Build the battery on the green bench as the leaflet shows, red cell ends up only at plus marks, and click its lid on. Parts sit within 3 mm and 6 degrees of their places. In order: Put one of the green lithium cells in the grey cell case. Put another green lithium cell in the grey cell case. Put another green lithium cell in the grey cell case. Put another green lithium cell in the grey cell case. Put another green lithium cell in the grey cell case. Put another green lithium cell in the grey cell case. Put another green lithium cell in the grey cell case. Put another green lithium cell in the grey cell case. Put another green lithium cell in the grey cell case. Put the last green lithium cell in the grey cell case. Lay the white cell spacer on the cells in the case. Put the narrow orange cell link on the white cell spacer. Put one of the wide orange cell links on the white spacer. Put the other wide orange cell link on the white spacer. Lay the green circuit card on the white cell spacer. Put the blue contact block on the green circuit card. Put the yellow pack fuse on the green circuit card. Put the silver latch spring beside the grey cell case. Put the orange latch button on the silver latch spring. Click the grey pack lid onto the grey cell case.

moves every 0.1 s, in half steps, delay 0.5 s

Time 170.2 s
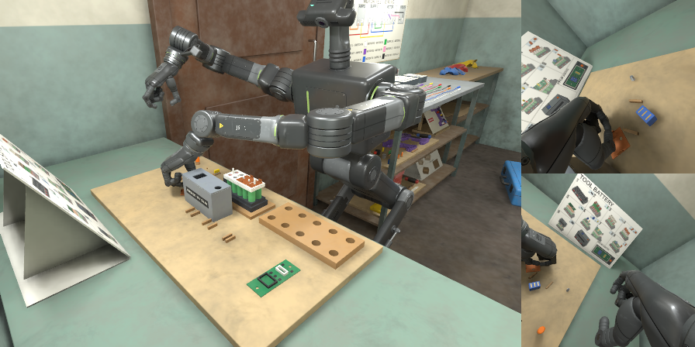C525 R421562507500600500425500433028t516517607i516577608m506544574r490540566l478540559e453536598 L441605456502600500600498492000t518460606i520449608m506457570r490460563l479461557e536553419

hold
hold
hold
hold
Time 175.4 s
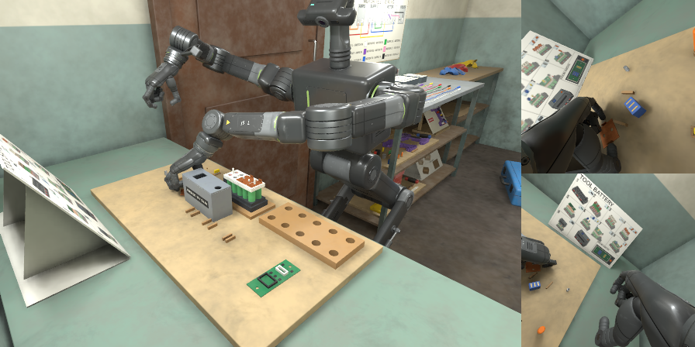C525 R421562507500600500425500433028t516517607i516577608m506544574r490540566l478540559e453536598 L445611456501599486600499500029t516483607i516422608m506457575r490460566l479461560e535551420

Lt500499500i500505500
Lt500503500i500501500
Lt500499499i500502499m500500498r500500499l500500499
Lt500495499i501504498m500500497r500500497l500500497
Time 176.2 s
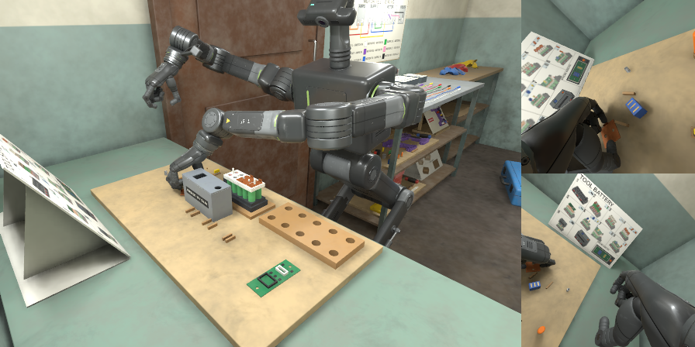C525 R421562507500600500425500433028t516517607i516577608m506544574r490540566l478540559e453536599 L445610456501599486600499500021t517479607i517430608m506457575r490460566l479461560e535551420

Lt501493498m500500497r500500497l500500498
Lm500500497r500500497l500500498
hold
L501482501m500500497r500499498l500499498
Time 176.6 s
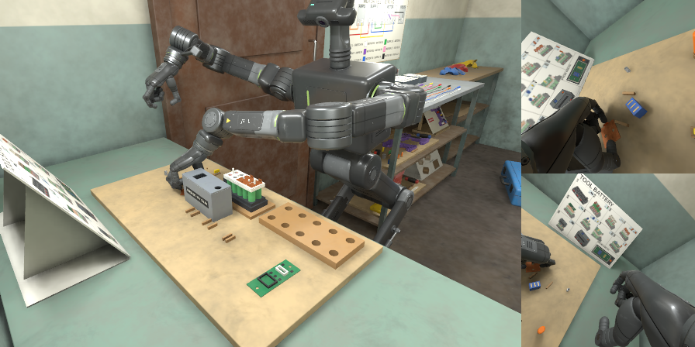C525 R421562507500600500425500433028t516517607i516577608m506544574r490540566l478540559e453536598 L445610456501599486600499500020t516478607i517430608m506457571r490460562l479461557e535550420

L501450501
L503416500
L504394499m500499498r499499499l500499499
L510386498e507440504
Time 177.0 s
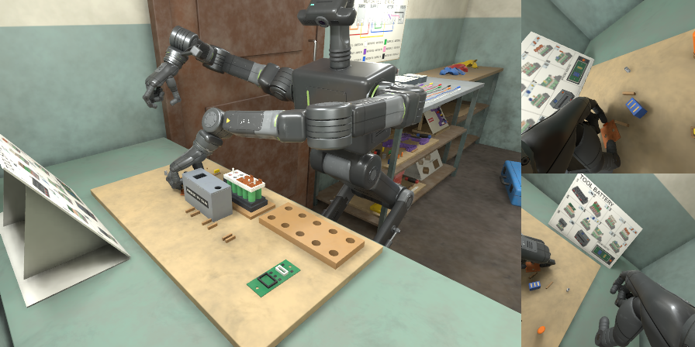C525 R421562507500600500425500433028t516517607i516577608m506544574r490540566l478540559e453536598 L445610456501599486600499500020t517478607i517430608m506457567r490460559l479460554e535550420

L518388495e513436501
L530406492500492497500t499493497m500499499r500499499l500499499
L538438489500480494500
L542464488501470493500
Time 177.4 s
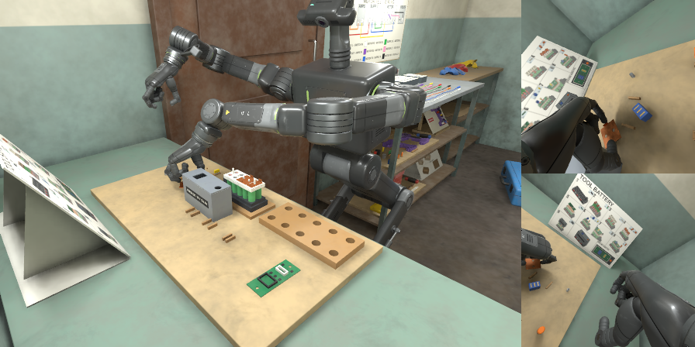C525 R420562507500600500425500433028t516517607i516577608m506544574r490540566l478540559e453536598 L445602456501599486600499500020t517478607i517430608m506457565r490459558l479460552e536547420

L546482486503466491500
L551494485501464490500
L556502485503462489500
L560508483503462489500
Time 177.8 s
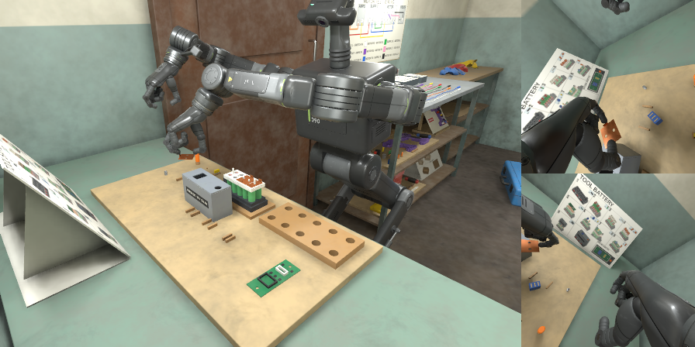C525 R421562507500600500425500433028t516517607i516577608m506544574r490540566l478540559e453536598 L448581456502599486600499502021t517478607i517431608m506455563r490459557l478458551e539535420

L562510482504462490500e521486487
L563512480504462490500
L563512480504462490500
L559514482505464491500
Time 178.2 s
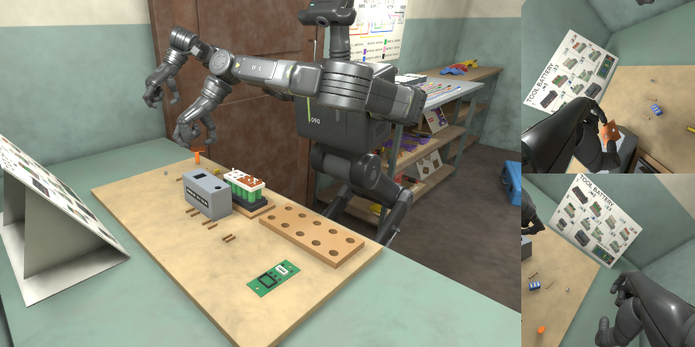C525 R421562507500600500425500433028t516517607i516577608m506544574r490540566l478540559e453536598 L457576453510599489597493524021t517478607i517430608m506455562r490458556l478458551e542530419

L551514485504468493500
L538522489503478494500
L523534494
L511532497
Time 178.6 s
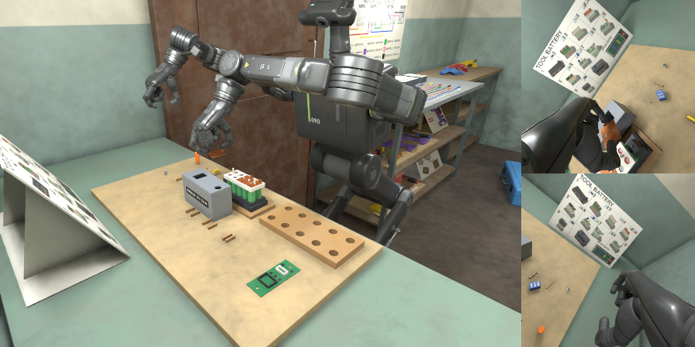C525 R421562507500600500425500433028t516517607i516577608m506544574r490540566l478540559e453536598 L471579449520598496584485551021t517478607i517430608m506455562r490458556l478458551e547527415

hold
L503502500500500500500
hold
hold
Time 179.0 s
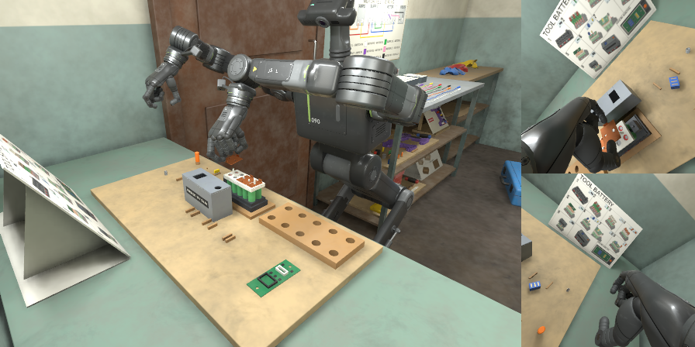C525 R421562507500600500425500433028t516517607i516577608m506544574r490540566l478540559e453536598 L480583447524597503572480566021t517478607i517430608m506455562r490458556l478458551e549529412

hold
hold
hold
L501500501501498501500
L501502501
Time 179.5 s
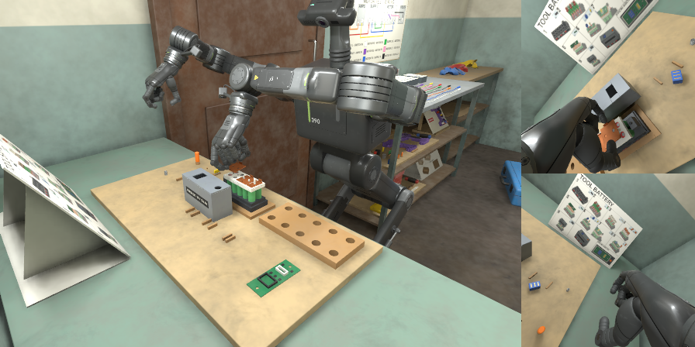C525 R421562507500600500425500433028t516517607i516577608m506544574r490540566l478540559e453536599 L481587446524597503572480566021t517478607i517430608m506455562r490458556l478458551e549530412

L500504500500498503500
L501504499500498503500
L504504501
L506502503
L506500503496500504500
L506500503490500510500
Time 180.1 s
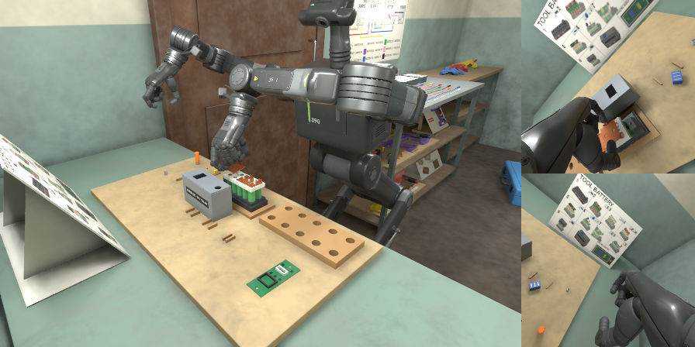C525 R421562507500600500425500433028t516517607i516577608m506544574r490540566l478540559e453536598 L480587447523597504571480567021t517478607i517430608m506455562r490458556l478458551e549531412

L506502503489500512500
L504506501490500510500e500492503
L503508500492500509500
L503508500493500510500
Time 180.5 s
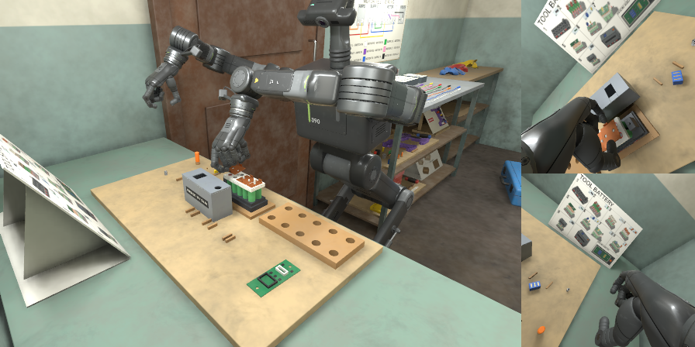C525 R421562507500600500425500433028t516517607i516577608m506544574r490540566l478540559e453536598 L480588447522597504571481568021t517478607i517430608m506455562r490458556l478458551e549531411

L504510501493500510500
L504510501492500509500
L503508500494500506500
hold
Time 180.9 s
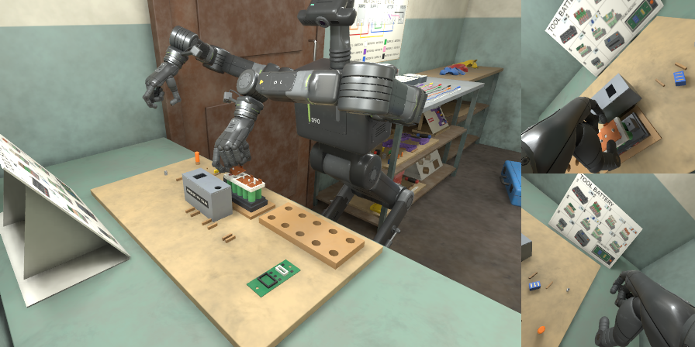C525 R421562507500600500425500433028t516517607i516577608m506544574r490540566l478540559e453536598 L481589447516599497572491568021t517478607i517430608m506455562r490458556l478458551e550530411

L503500500
hold
hold
hold
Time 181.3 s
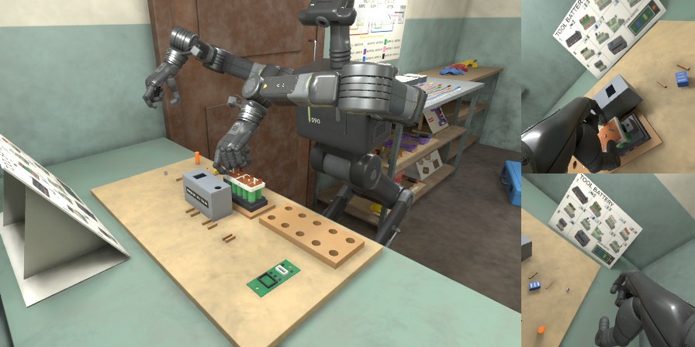C525 R421562507500600500425500433028t516517607i516577608m506544574r490540566l478540559e453536598 L480592447509599492573499569021t517478607i517430608m506455562r490458556l478458551e549530412

hold
Li501507498r500499500
Lt500497499i501503499
Lt500501500i500499500r500501500
Lr500501500
Lt500503500i500498500
Lt499503500i499497500
Lt499505500i499494500m500501502r500500501l500501501
Lt499502500m500501506r500502503
Lt500501500r500501506l501502505
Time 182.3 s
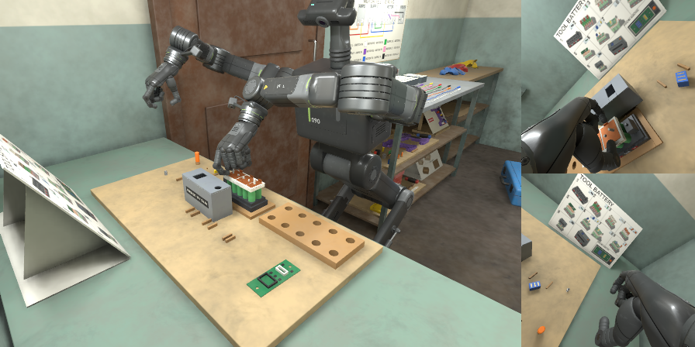C525 R421562507500600500425500433028t516517607i516577608m506544574r490540566l478540559e453536598 L480592447509599492573499569021t517478607i517430608m506455562r490458556l478458551e549530412

Lm500500506r500501504l501501503
L501496499t501499500i500501500m500500506r500500503l501501506
L507480487r500500502l500501504
L512460470m500500504r500500502l500501504
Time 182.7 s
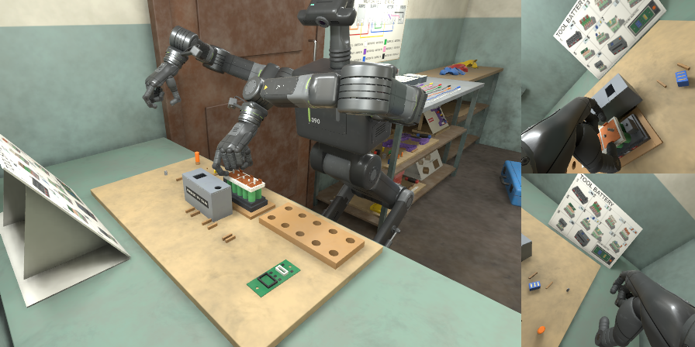C525 R421562507500600500425500433028t516517607i516577608m506544574r490540566l478540559e453536598 L480592447509599492573499569028t516483607i516424608m506456565r490459557l478459552e549530412

L524466440503500503500r500500502
L532488412504502504500r500500502e577506452
L539506393506502503500r500500502e588516449
L540510392504502501500r500500502e592518453
